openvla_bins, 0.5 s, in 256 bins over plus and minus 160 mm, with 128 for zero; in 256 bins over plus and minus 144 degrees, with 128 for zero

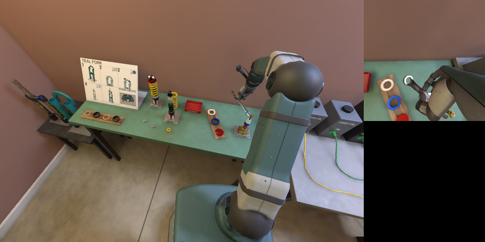R 317 -118 836, -49 66 57, 71 -7 70, 1, tips 18 34 107, 19 55 108, 7 45 63. Base. Camera 798, 0 -60 -80

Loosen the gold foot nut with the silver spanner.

125 125 127 128 128 128 0 128 128 128 128 128 128 128 128 128 128 128 128
